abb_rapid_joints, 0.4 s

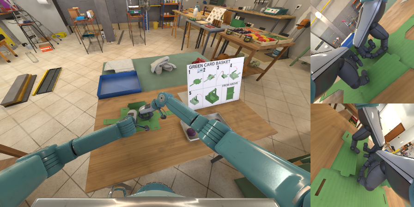R joints 54 -1 -52 49 70 -58 -58, 519 68 816, 2 9 -100, 10 99 9, 0, tips 17 41 105, 19 50 106, 7 45 63. L joints 39 29 -67 106 -4 -80 77, 490 128 828, 17 3 -98, -97 -16 -17, 7, tips 18 -31 106, 18 -63 108, 6 -44 74. Torso joints 335. Base. Head 0 48. Camera 136 0 1389, 67 0 -74, 0 -100 0
T_ROB_R: MoveAbsJ [54.3,-1.4,-52.4,49.0,70.3,-58.0,-57.7], vmax, fine, tool0;
T_ROB_R: g_MoveTo 0.0;
T_ROB_R: Set_thumb [17.1,40.6,105.1];
T_ROB_R: Set_index [19.5,50.2,106.4];
T_ROB_R: Set_middle [6.6,45.0,62.7];
T_ROB_L: MoveAbsJ [39.2,29.4,-66.7,106.0,-3.7,-80.1,77.1], vmax, fine, tool0;
T_ROB_L: g_MoveTo 6.9;
T_ROB_L: Set_thumb [17.8,-31.4,106.3];
T_ROB_L: Set_index [17.9,-63.1,107.8];
T_ROB_L: Set_middle [6.1,-43.6,73.9];
Set_torso [335.0];
Set_base [0.0,0.0,0.0];
Set_head [0.1,48.1];

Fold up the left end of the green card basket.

T_ROB_R: MoveAbsJ [53.7,-1.6,-52.4,47.8,70.5,-57.6,-58.7], vmax, fine, tool0;
T_ROB_R: Set_thumb [20.7,58.7,93.1];
T_ROB_R: Set_index [23.6,33.2,94.7];
T_ROB_R: Set_middle [6.6,45.2,63.4];
T_ROB_L: MoveAbsJ [39.5,29.7,-66.3,107.2,-3.2,-81.3,76.6], vmax, fine, tool0;
T_ROB_L: Set_thumb [17.8,-31.2,106.2];
T_ROB_L: Set_index [17.4,-62.2,107.7];
T_ROB_L: Set_middle [5.3,-43.7,74.2];
Set_head [0.1,48.0];
